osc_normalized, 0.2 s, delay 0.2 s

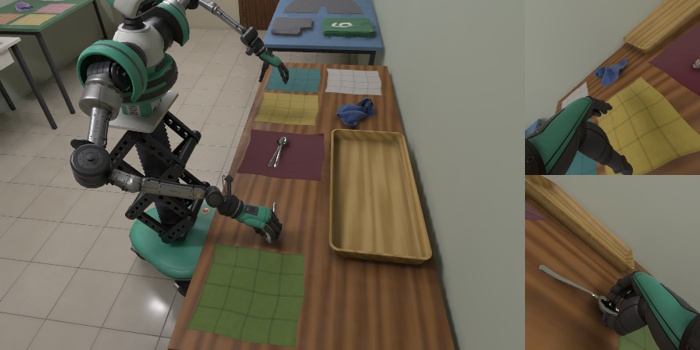R 531 -400 810, 26 2 -96, 96 6 26, 25, tips 14 27 125, 21 67 125, 4 67 126, -13 67 122, -28 69 110. L 424 399 922, 0 0 -100, -100 -1 0, 96, tips 15 12 123, 21 -106 124, 4 -106 125, -13 -107 122, -28 -104 102. Base. Camera 669 -1104 1680, -15 73 -66, 98 18 -3

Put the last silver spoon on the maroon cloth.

[0.001, 0.001, -0.016, 0.000, 0.000, 0.000, 0.47, 0.000, 0.000, 0.000, 0.000, 0.000, 0.000, 0.000, 0.000, 0.000, 0.000, 0.000, 0.000, 0.000, 0.000, 0.000, 0.000, 0.000, 0.000, 0.000, 0.000, 0.000, -1.00, 0.000, 0.000, 0.000, 0.000, 0.000, 0.000, 0.000, 0.000, 0.000, 0.000, 0.000, 0.000, 0.000, 0.000, 0.000, 0.000, 0.000, 0.000]
